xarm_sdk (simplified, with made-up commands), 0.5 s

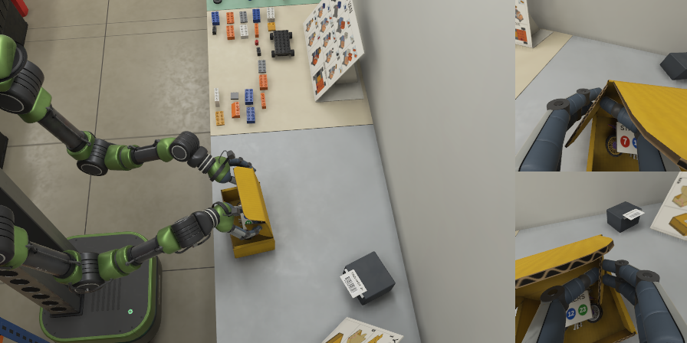R 707 -93 972, 82 -7 -56, -11 -99 -3, 0, tips 0 -8 143, 12 8 145, -12 7 144. L 702 91 972, 82 12 -56, 16 -99 3, 0, tips 0 7 141, 12 -6 146, -12 -16 146. Base. Camera 704 -713 2419, 1 49 -87, 100 -7 -3
right.set_servo_cartesian([707.4, -92.8, 971.9, -176.6, -55.8, -9.2])
right.set_gripper_position(0)
right.move_thumb(0.0, -8.5, 143.0)
right.move_index(11.5, 8.4, 144.6)
right.move_middle(-11.5, 7.5, 144.0)
left.set_servo_cartesian([702.2, 91.2, 971.9, 177.2, -55.6, 11.5])
left.set_gripper_position(3)
left.move_thumb(0.0, 6.7, 140.8)
left.move_index(11.5, -5.8, 145.7)
left.move_middle(-11.5, -15.8, 145.8)
base.move(0.0, 0.0, 0.0)

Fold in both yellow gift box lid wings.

right.set_servo_cartesian([678.8, -90.5, 941.1, -163.7, -72.8, -21.3])
right.move_thumb(0.0, -3.3, 140.7)
right.move_index(11.5, -4.6, 139.3)
right.move_middle(-11.5, 6.5, 144.3)
left.set_servo_cartesian([674.9, 87.0, 940.6, 161.9, -72.7, 26.0])
left.set_gripper_position(0)
left.move_thumb(0.0, 3.9, 140.3)
left.move_index(11.5, 2.3, 141.7)
left.move_middle(-11.5, -7.5, 143.6)
base.move(0.1, 0.0, 0.0)
